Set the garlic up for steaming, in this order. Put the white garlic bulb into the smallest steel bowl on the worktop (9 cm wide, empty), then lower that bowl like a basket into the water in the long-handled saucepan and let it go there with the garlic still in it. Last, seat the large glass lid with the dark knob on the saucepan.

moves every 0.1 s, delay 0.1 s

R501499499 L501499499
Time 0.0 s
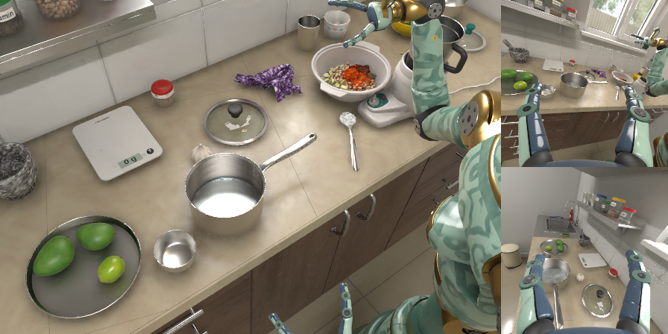C551 R543624432403507478477470593083t500451596i500549597e603678421 L521645304468507594592479533083t500550596i500451597e583672236

R501502500 L501502500e499507504
R501509500e504509501 L501509500e497521510
R501517500e506516501 L501517500e497532513
R501523499e505521499 L501523499e498535514
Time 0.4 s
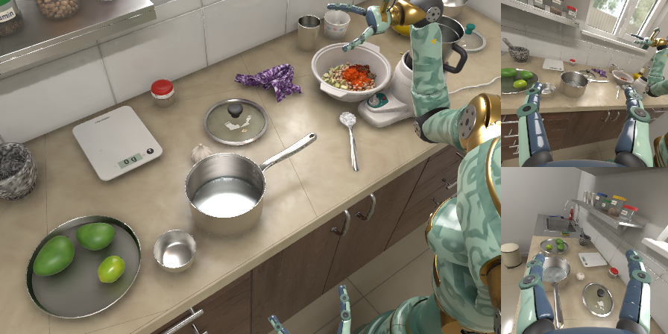C551 R543626432403507478477470593083t500451596i500549597e603679421 L521647304468507594592479533083t500550596i500451597e582677238

R501525499e503523497 L501525499e500533513
R501521499e502521499 L501522499e499529509
R502518499e501519501 L501519500e497527508
R502517499e501518502 L502517500e496526507
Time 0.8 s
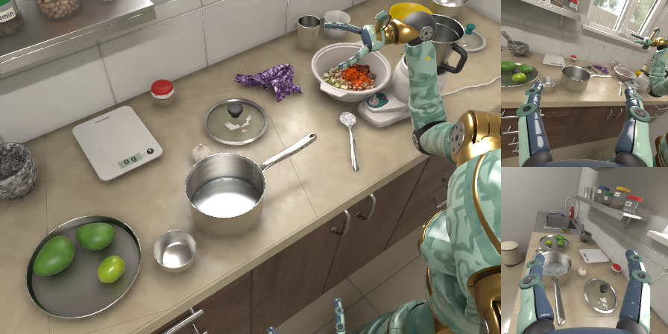C551 R543637432403507478477470593083t500450596i500549597e605689420 L521657304468507594592479533083t500550596i500451597e582691244

R501511500e500514505 L502511499e493523505
R501503500e500506505 Le494513504
hold
hold
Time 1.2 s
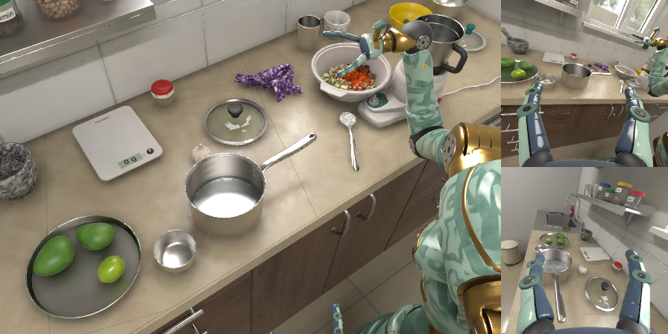C551 R543641432403507478477470593083t500450596i500549597e605694422 L521662304468507594592479533083t500550596i500451597e579700246

hold
R501500499
R498502499t500506500i500491500
R492506499499501498500t500509502i500493502
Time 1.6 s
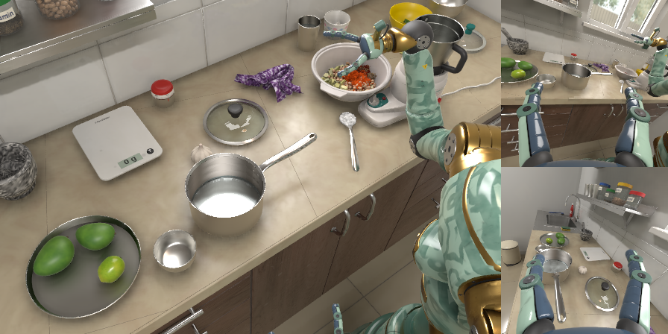C551 R543642432403507478477470593083t500451596i500549597e605694422 L521662304468507594592479533083t500550596i500451597e579700246

R484512498498503495500t500515504i500478504
R473519498498506492500t500503499i500497499
R466524498497508489500i500501498
R464525497496509487500i500506497
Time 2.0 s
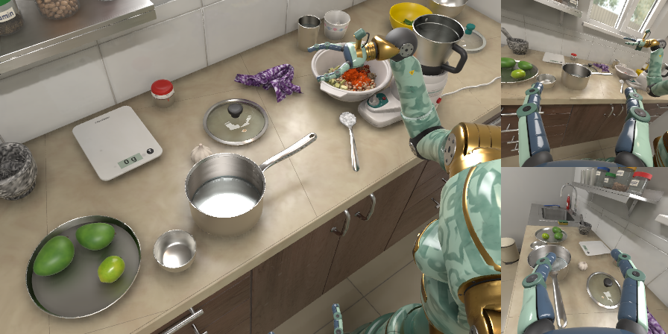C551 R533649432403516484480475595062t500462598i500535599e605695421 L521662304468507594592479533083t500550596i500451597e579700246

R465525497495509486500t500501499i500501499
R467524498495509486500t500517501i500475499
R468522498496509486500t500501500i500500499
R468521498496509485500i500504499e480484512
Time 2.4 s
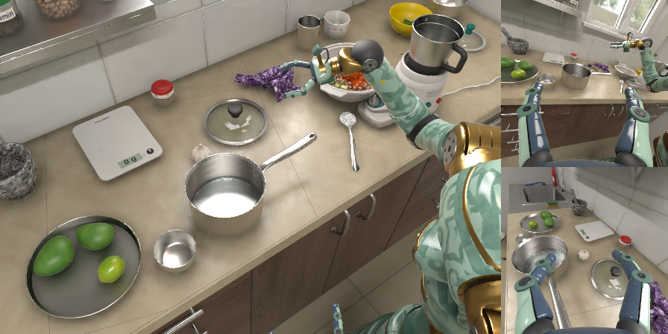C551 R520659431406533494488484598060t500463597i500535598e603690425 L521662304468507594592479533083t500550596i500451597e579700246

R469521498495510485500t500492499
R470521498495510486500
R470521498496509486500
R469521498496509486500
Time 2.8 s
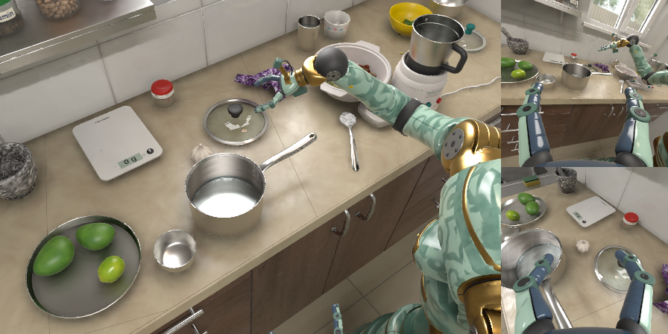C551 R504670430417555505501493600066t500461597i500538597e593683430 L521662304468507594592479533083t500550596i500451597e580700246

R469522497495509486500e459499490
R468523497495509486500
R467525497496509486500
R467528498496509486500
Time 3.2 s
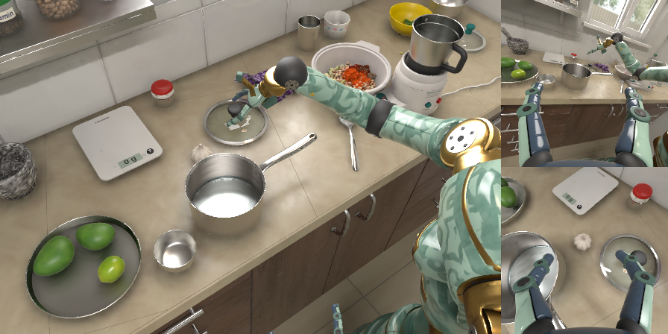C551 R489681430432573511514498599067t500461597i500538597e576681426 L521662304468507594592479533083t500550596i500451597e580700246

R469532499496509486500
R473535500496508488500
R479533500497506491500
R488526501498504495500
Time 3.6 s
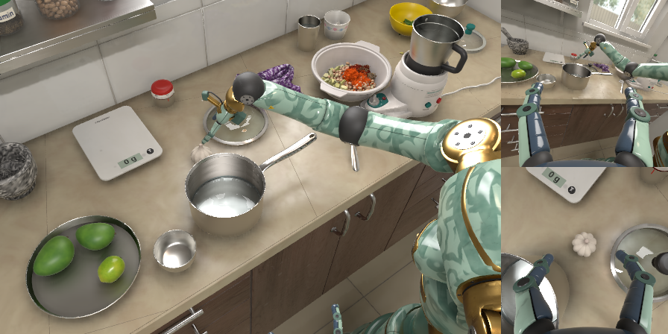C551 R477693430448584514525500597067t500461597i500538597e560679418 L521662303468507594592479533083t500550596i500451597e580700246

R495516501
R500507500
hold
hold
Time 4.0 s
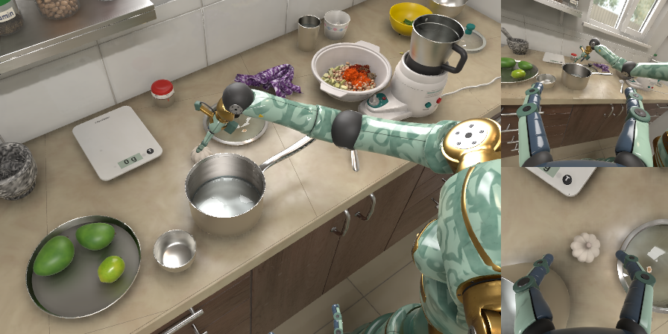C551 R474702430452587514528500596067t500461597i500538597e556678414 L521662303468507594592479533083t500550596i500451597e580700246

R501499500
hold
R501501500t500503500i500496500
R500507501t500509501i500487501
R498515501t500504500i500496500
R497522501t500499500i500502500
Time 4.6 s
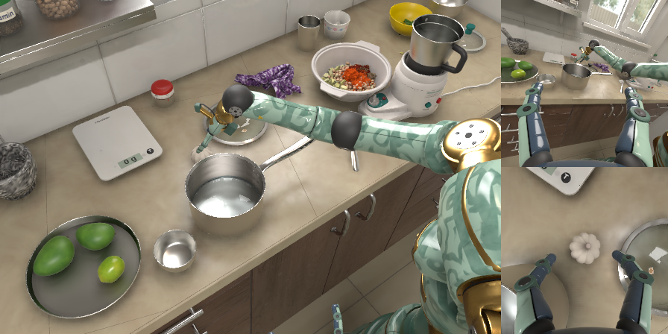C551 R473704430452587514528500596055t500466597i500532597e556679414 L521662304468507594592479533083t500550596i500451597e580700246

R497525502
R498523502
R499519501
R499515501
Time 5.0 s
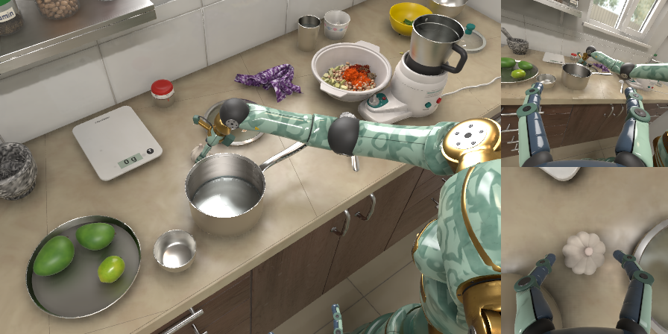C551 R472713431452587514528500596062t500463597i500536597e554680412 L521662304468507594592479533083t500550596i500451597e580700246

R500510501
hold
R501500500
hold
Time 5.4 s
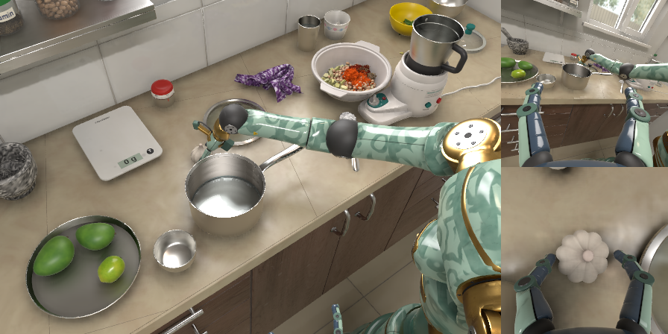C551 R471718431452586514528500596062t500463597i500536597e554681410 L521662303468507594592479533083t500550596i500451597e580700246

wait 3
R502498500
R503498500
hold
hold
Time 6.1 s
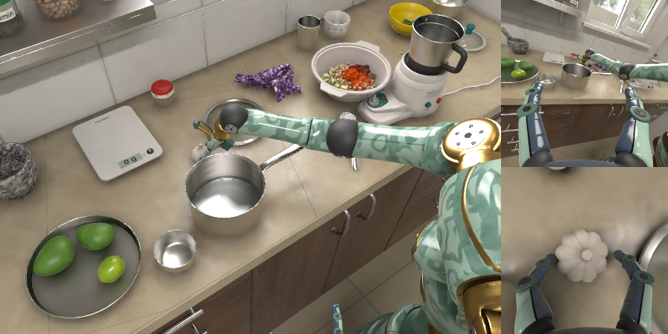C551 R471718431452587514528500596062t500463597i500536597e554681411 L521662303468507594592479533083t500550596i500451597e580700246

R501499499
Rt500504500i500497500
Rt500505500i500496500
Ri500496500
Ri500496500
Ri500496500
Rt500501500i500496500
Rt500497500i500496500
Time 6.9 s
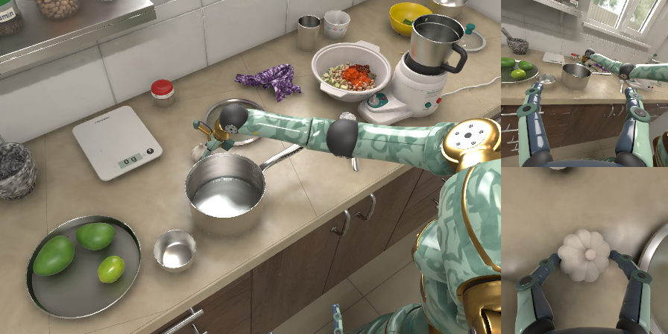C551 R471718431452587514528500596052t500467597i500531597e554681411 L521662303468507594592479533083t500550596i500451597e580700246

Ri500495500
Rt500504500i500494500
Rt500513499i500485498
Rt500519498i500478495
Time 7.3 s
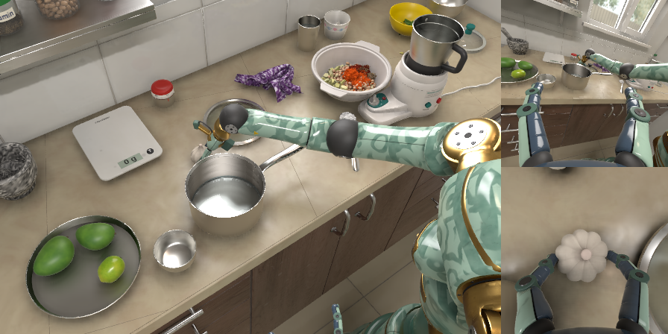C551 R471718431452587514528500596050t500466597i500528597e554681411 L521662304468507594592479533083t500550596i500451597e580700246

Rt500516498i500478494
R501498500t500516498i500476494
R501492500
R502482499i500477494
R501469498500499499500
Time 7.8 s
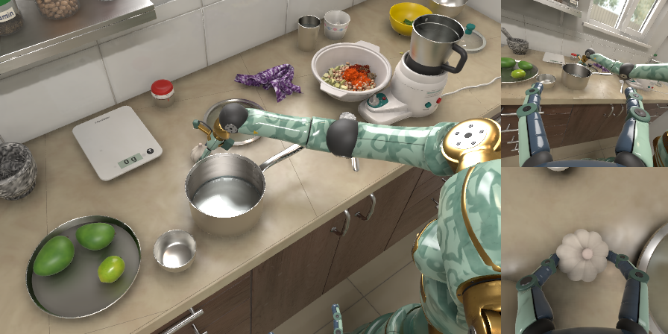C551 R471717431452587514528500596047t500468597i500527597e554680411 L521662304468507594592479533083t500550596i500451597e580700246

R501458496500498499500
R500454488500496499500
R498455479500495499500
R496463468500494498500
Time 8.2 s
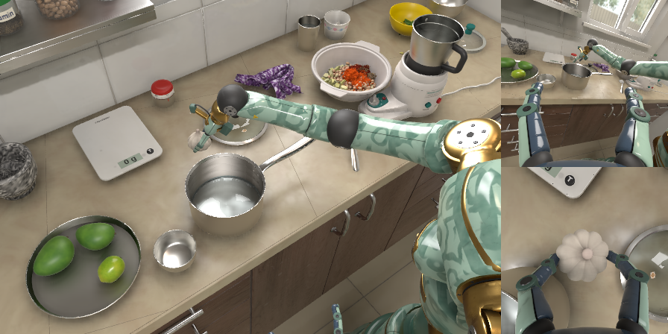C551 R471703430453587513526500597047t500468597i500527597e553675413 L521662304468507594592479533083t500550596i500451597e580700246

R495474458499493498500
R494485452499493498500
R493493450500493498500
R493497449500493498500e485501477
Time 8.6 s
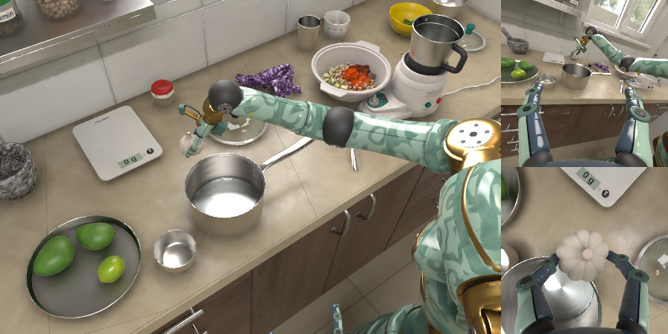C551 R468689412454589507515500599047t500468597i500527597e548672410 L521662303468507594592479533083t500550596i500451597e580700246

R494500449500493498500e486502475
R494501449499493498500e486500474
R494501450499493498500e486496475
R494506451500493498500e488494477
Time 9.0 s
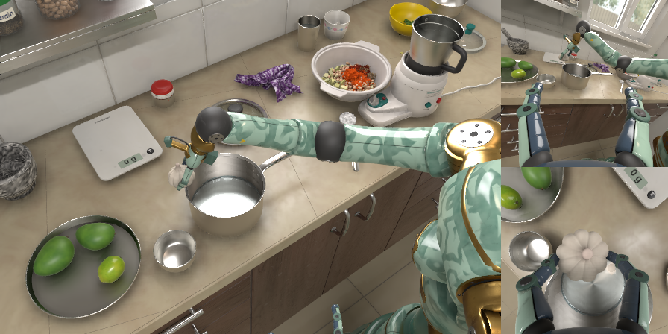C551 R466689392456590503506499600047t500468597i500527597e542672400 L521662303468507594592479533083t500550596i500451597e580700246

R494513452500494499500
R495521458499495499500
R496527465499495499500
R498525477
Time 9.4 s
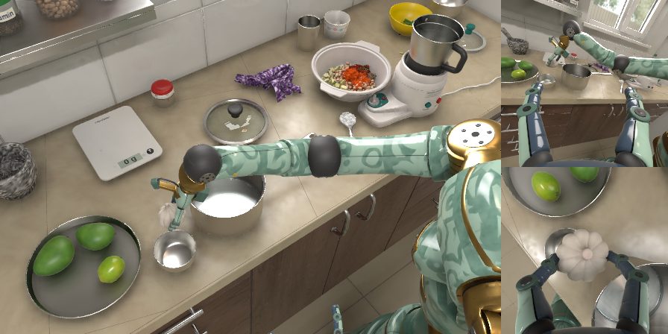C551 R462695368459591498495500600047t500468597i500527597e538672389 L521662303468507594592479533083t500550596i500451597e580700246

R500519487500499500500
R501511495
hold
hold
